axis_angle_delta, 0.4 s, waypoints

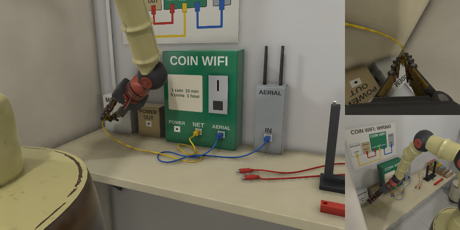R 672 118 94, 42 73 -55, -35 68 64, 12. Camera -227 -362 350, 93 27 -25, 27 -96 -3

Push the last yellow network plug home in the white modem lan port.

position: -0.4 -2.1 -1.1; rotation: 0.85 0.37 -0.38 27.7; gripper: 0.0
